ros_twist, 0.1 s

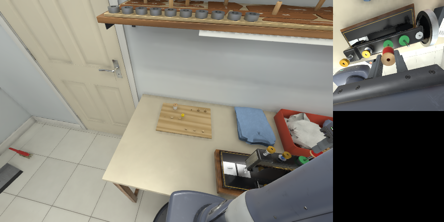R 329 -306 334, 0 -1 -100, 4 -100 1, 29. Base. Camera 18 168 766, 65 13 -74, 20 -98 0

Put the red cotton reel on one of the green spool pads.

twist: {linear: {x: -0.003, y: -0.004, z: -0.051}, angular: {x: 0.00, y: 0.00, z: 0.00}}
gripper: {position: 0.024}
cmd_vel: {linear: {x: 0.000, y: 0.000}, angular: {z: 0.00}}
